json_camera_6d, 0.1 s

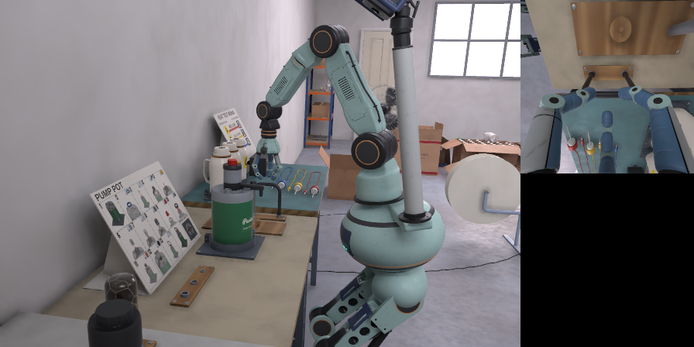R 29 8 1687, -2 97 24, -74 -17 65, 39, tips 0 -27 146, 24 14 146, -24 14 146. Base. Camera 582, 2 -97 -24
{"arm": {"position": [0.029, 0.008, 1.687], "rotation": [-0.668, 0.163, -0.726, -0.744, -0.173, 0.645], "gripper": 0.039, "thumb": [0.000, -0.027, 0.146], "index": [0.024, 0.014, 0.146], "middle": [-0.024, 0.014, 0.146]}, "base": [0.000, 0.000, 0.000]}

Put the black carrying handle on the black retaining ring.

{"arm": {"position": [0.028, 0.011, 1.687], "rotation": [-0.667, 0.163, -0.727, -0.745, -0.174, 0.644], "gripper": 0.039, "thumb": [0.000, -0.028, 0.146], "index": [0.024, 0.014, 0.146], "middle": [-0.024, 0.014, 0.146]}, "base": [0.000, 0.000, 0.000]}
